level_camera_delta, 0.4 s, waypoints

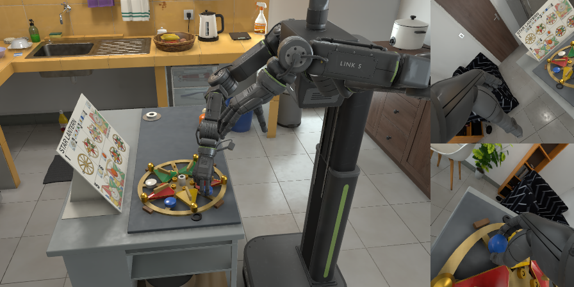R -31 782 977, 1 100 0, -25 1 -97, 31, tips 12 17 104, 21 60 105, 5 61 105, -8 36 47, -19 35 43. L 62 404 719, 0 100 0, 99 0 11, 81, tips 13 10 103, 18 -89 104, 3 -90 105, -11 -90 102, -24 -88 86. Base. Camera 830, 0 52 85, 100 0 0

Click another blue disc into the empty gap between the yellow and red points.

R502502500500500500486t501516496i499493498m500492498r500499500l500500500 L500500500500500500500t500500500 B500500500
